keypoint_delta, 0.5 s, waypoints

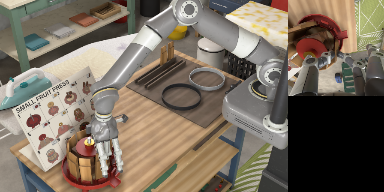R -164 1082 1057, -10 99 -6, 49 0 -87, 2, tips 0 -14 175, 30 99 175, 0 12 177, -30 99 175. Base. Camera 1266, 0 61 79, 100 0 0

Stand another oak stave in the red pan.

R491504496515502503510502511t500511495i500500500m500481491r500500500 B500500500
